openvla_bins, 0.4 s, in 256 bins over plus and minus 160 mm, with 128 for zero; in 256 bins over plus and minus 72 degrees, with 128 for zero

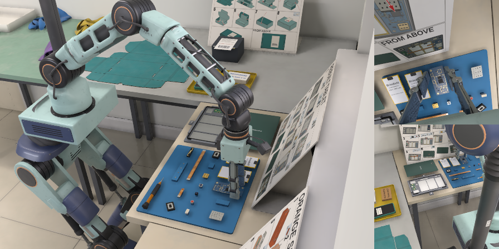R 141 172 1193, 8 82 57, -36 55 -75, 44. Base. Camera 1642, -8 -82 -57

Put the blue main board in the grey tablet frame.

127 125 127 128 128 128 69 128 128 128
